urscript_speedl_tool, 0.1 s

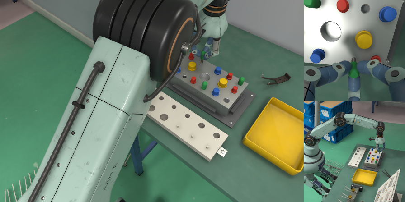R 153 502 533, -1 100 0, -44 -1 90, 9, tips 0 -13 146, 11 6 146, -11 6 146. Base. Camera 591, -1 82 57, 100 2 0

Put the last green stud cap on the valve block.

speedl(in_tool([-0.007, 0.004, 0.038, 0.00, 0.00, 0.00]), a=5)
rq_move(255)
set_thumb([0.000, 0.000, 0.000])
set_index([0.000, 0.000, 0.000])
set_middle([0.000, 0.000, 0.000])
set_base([0.000, 0.000, 0.00])
